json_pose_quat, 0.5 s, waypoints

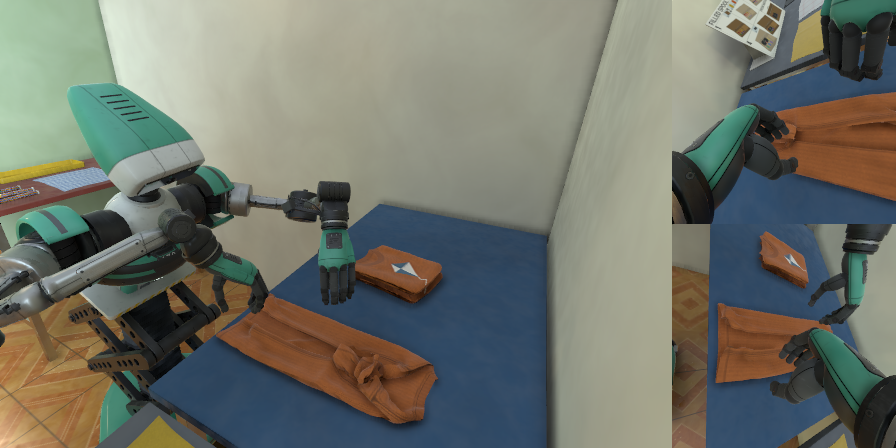R 488 -68 134, -6 -8 -100, 58 81 -10, 39, tips 15 20 125, 21 74 126, 4 74 125, -12 74 122, -28 76 109. L 630 64 135, 0 1 -100, -52 85 1, 40, tips 15 -20 125, 21 -74 126, 4 -74 125, -12 -75 122, -28 -77 109. Base. Camera 957 -482 585, -45 79 -41, 87 50 1
{"right": {"position": [0.488, -0.068, 0.134], "rotation": [0.014, -0.307, -0.950, 0.046], "gripper": 0.039, "thumb": [0.015, 0.020, 0.125], "index": [0.021, 0.074, 0.126], "middle": [0.004, 0.074, 0.125], "ring": [-0.012, 0.074, 0.122], "little": [-0.028, 0.076, 0.109]}, "left": {"position": [0.630, 0.064, 0.135], "rotation": [0.004, -0.272, 0.962, 0.006], "gripper": 0.040, "thumb": [0.015, -0.020, 0.125], "index": [0.021, -0.074, 0.126], "middle": [0.004, -0.074, 0.125], "ring": [-0.012, -0.075, 0.122], "little": [-0.028, -0.077, 0.109]}, "base": [0.000, 0.000, 0.000]}

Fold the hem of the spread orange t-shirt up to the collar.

{"right": {"position": [0.433, -0.063, 0.081], "rotation": [0.003, -0.362, -0.932, 0.014], "ring": [-0.012, 0.075, 0.122], "little": [-0.027, 0.077, 0.109]}, "left": {"position": [0.455, 0.113, 0.089], "rotation": [-0.004, -0.358, 0.933, 0.020], "thumb": [0.015, -0.019, 0.125]}}
